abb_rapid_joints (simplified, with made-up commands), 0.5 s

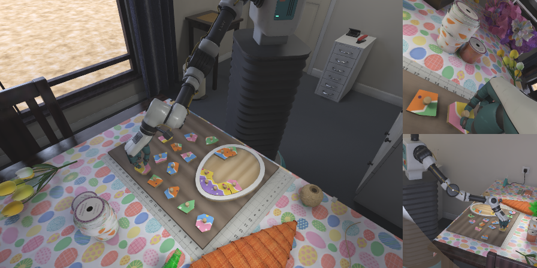R joints 29 33 47 2 -54 50, 484 -630 53, 0 0 -100, 48 -88 0, 1, tips 15 34 125, 16 57 126, 7 43 70, -9 40 62, -21 39 57. Torso joints 395. Base. Camera 1073 -476 723, -73 9 -67, 12 99 0
MoveAbsJ [28.9,33.4,46.7,1.6,-53.7,50.1], v10, fine, tool0;
g_MoveTo 1.3;
Set_thumb [15.3,34.1,125.0];
Set_index [16.2,57.5,126.1];
Set_middle [6.7,43.2,70.3];
Set_ring [-9.4,40.1,62.3];
Set_little [-21.5,39.3,56.6];
Set_torso [394.9];
Set_base [0.0,0.0,0.0];

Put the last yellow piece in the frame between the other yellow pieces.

MoveAbsJ [20.2,30.9,72.9,4.9,-65.9,42.2], v300, fine, tool0;
g_MoveTo 0.0;
Set_thumb [16.0,39.4,123.8];
Set_index [16.9,52.1,124.7];
Set_middle [6.7,43.2,70.0];
Set_ring [-9.5,40.2,61.9];
Set_little [-21.3,39.2,57.1];
Set_base [0.1,0.0,0.0];
